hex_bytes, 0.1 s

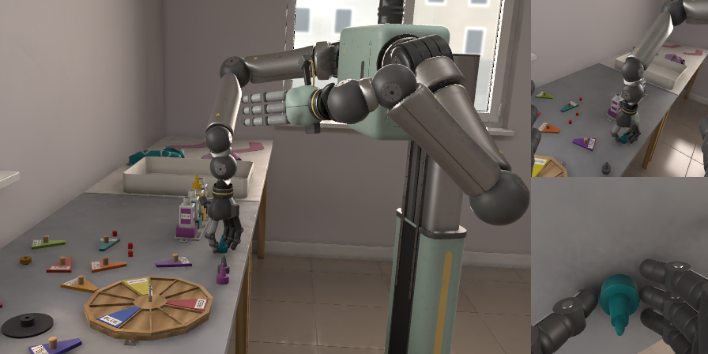R -105 565 1520, 0 100 0, 62 0 79, 33, tips 0 -27 145, 23 25 146, 0 24 147, -23 24 146. L 33 123 1156, -50 16 85, 86 -4 51, 126, tips 0 76 145, 23 -74 147, 0 -74 147, -23 -74 147. Base. Camera 585, 1 23 97, 100 -4 0

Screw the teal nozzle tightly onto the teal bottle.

7FC8047BE800800800CB48007E8800800800800800800800800800800800800800800800800000800800800800800800800800800800800800800800800
